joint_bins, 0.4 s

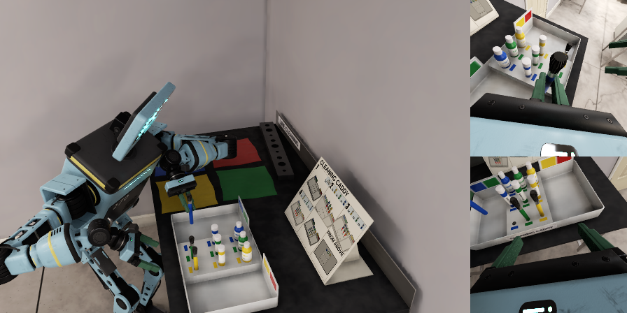R joints 128 87 -83 136 -92 50 -166, 467 -272 153, 61 48 -64, 62 -78 0, 110. L joints 123 22 -74 132 -132 88 -106, 453 -32 184, 69 -44 -58, -54 -84 -1, 13. Torso joints 342. Base. Camera 1242 -1085 1216, -42 74 -53, 88 48 -2

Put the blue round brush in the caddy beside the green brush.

128 128 128 128 128 128 127 255 126 120 124 123 123 126 128 19 128 128 128 128
